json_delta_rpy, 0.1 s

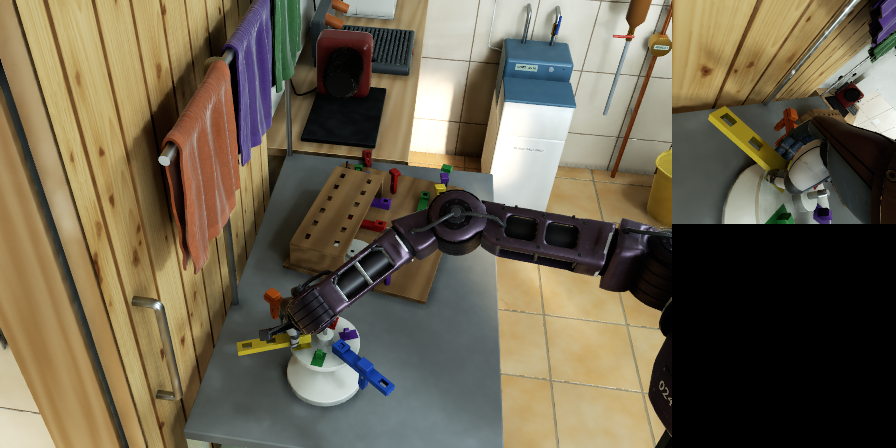R 587 -404 135, 1 -3 -100, 5 -100 3, 16, tips 14 23 104, 20 52 105, 6 51 105, -8 36 47, -18 35 43. Base. Camera 715 399 1093, -19 -74 -65, -97 24 2

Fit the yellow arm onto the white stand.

{"arm": {"position": {"x": -0.2, "y": -0.3, "z": -2.5}, "grip": 0.02}}
